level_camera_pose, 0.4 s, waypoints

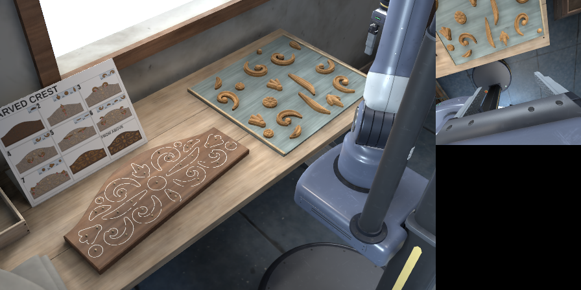R 503 811 1269, 0 100 0, 74 0 68, 110. Base. Camera 1136, 0 70 71, 100 0 0
R626703567500600500574500568110 B500500500

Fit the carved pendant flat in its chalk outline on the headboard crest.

R626703568500600500574500568110 B599442498
